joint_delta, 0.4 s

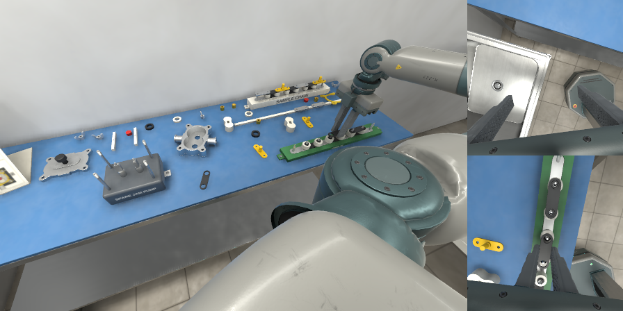R joints 81 121 -87 116 -88 84 -71, 208 -690 61, 0 0 -100, -91 42 0, 22. L joints -10 120 24 108 122 -92 27, 451 474 307, 0 0 -100, 0 -100 0, 128. Torso joints 684. Base. Head -44 49. Camera 107 -55 526, 46 -45 -76, -70 -72 0

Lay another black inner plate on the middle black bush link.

R499499484499493485500478 B500500500 E501500
